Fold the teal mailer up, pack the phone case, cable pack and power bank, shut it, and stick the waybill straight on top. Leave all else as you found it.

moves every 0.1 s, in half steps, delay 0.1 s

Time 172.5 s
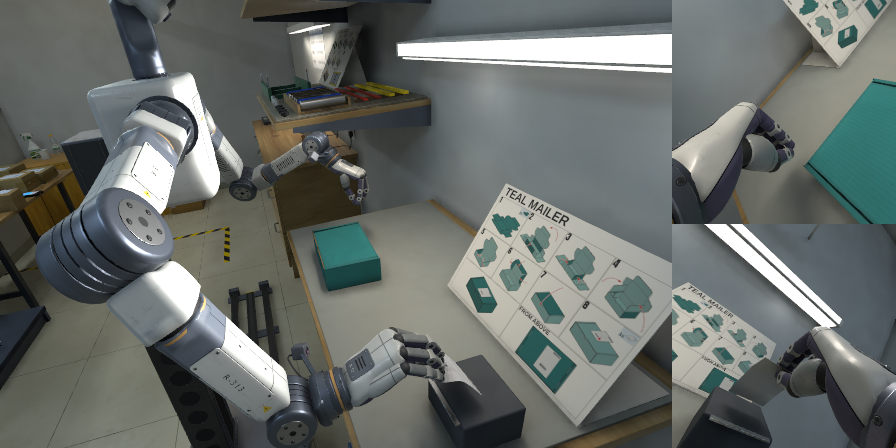C527 R524608354586546522544411512000t515543623i521553625m504554625r488547620l473550609e442533336 L504617522508599485403511523000t515459624i521449626m504450625r488449621l473447610e406606559

R456494596
R451500600501502497500
R450502601501502497500
R450504599
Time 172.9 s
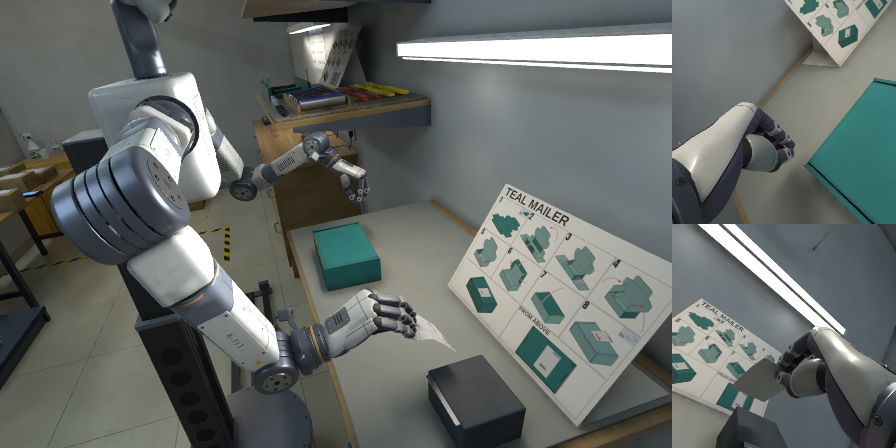C527 R514607375587545520544411511000t515543623i521553625m504554625r488547620l473550609e441534336 L504618522508599485403511523000t515459624i521449626m504450625r488449621l473447610e406606559

R452504602500500500500
R453502604500502500500
R453502604
R452504602
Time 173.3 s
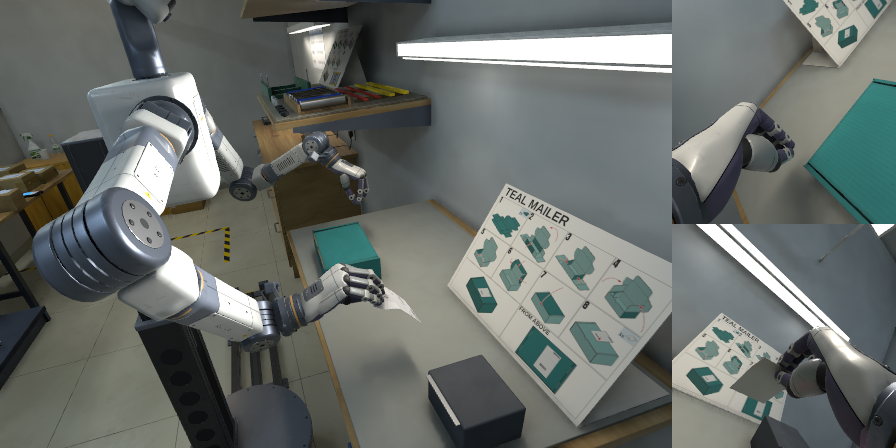C527 R504607396587545518544411510000t515543623i521552625m504554625r488547620l473550609e431548335 L504618522508599485403511523000t515459624i521449626m504450625r488449621l473447610e406606559

R452504602500500500500
R455504603
R460506605
R468508610
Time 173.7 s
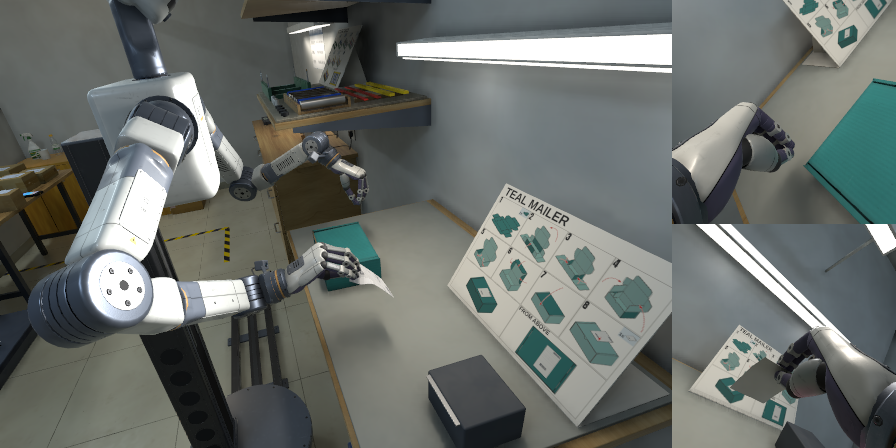C527 R495608417588545517544411510000t515543623i521552625m504554625r488547620l473550609e418568341 L504617522508599485403511523000t515459624i521449626m504450625r488449621l473447610e406606559

R473508612501500502500
R479508613e469604573
R486508614e479596584
R491510616e483590593
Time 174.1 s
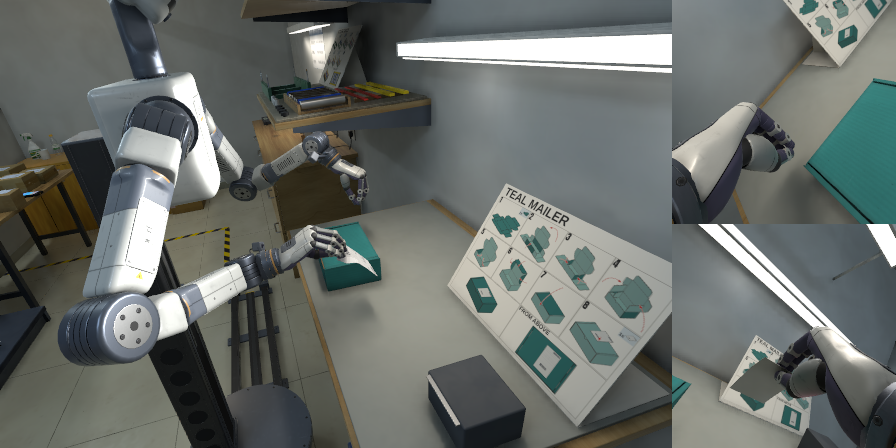C527 R489609440587546516545411509000t515543623i521552625m504554625r488547620l473550609e410590356 L504618522508599485403511523000t515459624i521449626m504450625r488449621l473447610e406607559

R494510612e487580595
R493508615
R494508612
R495508609t502515495m500495498
